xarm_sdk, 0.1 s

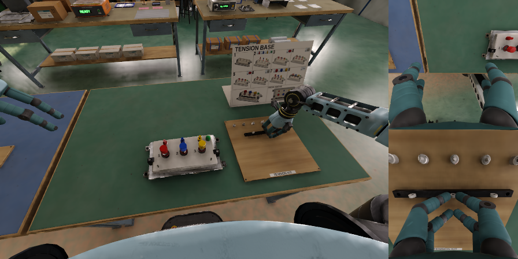R 444 -415 24, 0 0 -100, 3 -100 0, 6, tips 18 -11 130, 19 11 131, -19 7 129, -19 -6 129. L 378 361 311, 0 0 -100, 0 -100 0, 112, tips 19 66 131, 19 -66 131, -19 -66 131, -19 66 131. Base. Camera 125 -10 570, 57 -8 -81, -13 -99 0
right.set_servo_cartesian([443.9, -414.6, 24.4, 179.8, -0.1, 1.6])
right.set_gripper_position(46)
right.move_thumb(18.3, -11.3, 130.4)
right.move_index(18.6, 10.9, 130.6)
right.move_middle(-18.6, 6.8, 129.4)
right.move_ring(-18.6, -6.1, 129.2)
left.set_servo_cartesian([378.3, 361.0, 310.7, -179.9, 0.1, 0.0])
left.set_gripper_position(850)
left.move_thumb(18.6, 66.1, 131.0)
left.move_index(18.6, -66.1, 131.0)
left.move_middle(-18.6, -66.1, 131.0)
left.move_ring(-18.6, 66.1, 131.0)
base.move(0.0, 0.0, 0.0)

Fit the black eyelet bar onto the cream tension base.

right.set_servo_cartesian([443.8, -414.5, 26.9, 179.8, -0.1, 1.6])
right.set_gripper_position(0)
right.move_thumb(18.3, -6.8, 128.6)
right.move_index(18.6, 5.1, 128.3)
right.move_middle(-18.6, 3.4, 127.8)
right.move_ring(-18.6, -2.8, 127.8)
left.set_servo_cartesian([378.2, 360.9, 310.8, -180.0, 0.1, 0.0])
base.move(0.0, 0.1, 0.0)
